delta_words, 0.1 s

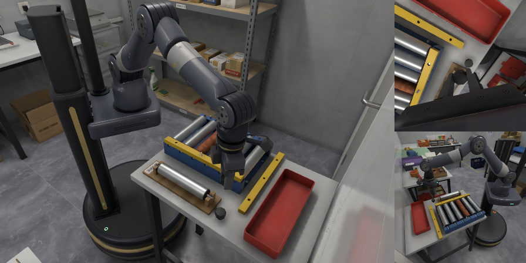R 86 523 466, 0 100 0, 14 0 -99, 30. Base. Camera 1430, 1 61 79, 100 -1 0

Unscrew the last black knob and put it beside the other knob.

R right 14 down 22 near 32 cw 23 close 29 B500500500
